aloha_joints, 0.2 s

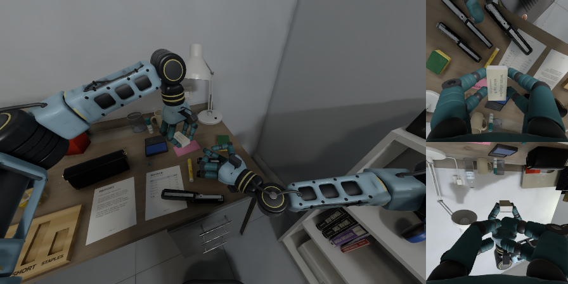R joints 87 50 -112 137 -33 -47 20, 453 19 216, 71 70 0, -70 71 0, 0, tips 1 0 132, 19 13 106, -19 13 106, -19 -12 106. L joints 100 27 -81 83 97 -104 11, 509 108 224, 0 1 -100, -70 72 1, 29, tips 19 22 131, 19 -23 131, -19 -22 131, -19 23 131. Torso joints 585. Base. Head 0 42. Camera 138 -1 542, 74 0 -67, 0 -100 0
[1.737, 0.478, -1.421, 1.446, 1.688, -1.822, 0.195, 0.26, 0.019, 0.022, 0.131, 0.019, -0.023, 0.131, -0.019, -0.022, 0.131, -0.019, 0.023, 0.131, 1.524, 0.865, -1.949, 2.387, -0.577, -0.821, 0.351, 0.00, 0.001, 0.000, 0.132, 0.019, 0.013, 0.106, -0.019, 0.013, 0.106, -0.019, -0.012, 0.106, 0.585, 0.000, 0.000, 0.000, 0.001, 0.732]

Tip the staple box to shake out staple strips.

[1.735, 0.397, -1.418, 1.382, 1.675, -1.808, 0.220, 0.13, 0.019, 0.017, 0.129, 0.019, -0.014, 0.128, -0.019, -0.014, 0.129, -0.019, 0.015, 0.128, 1.524, 0.864, -1.950, 2.387, -0.577, -0.821, 0.351, 0.00, 0.001, 0.000, 0.132, 0.019, 0.013, 0.105, -0.019, 0.013, 0.105, -0.019, -0.012, 0.105, 0.585, 0.000, 0.000, 0.000, 0.002, 0.732]
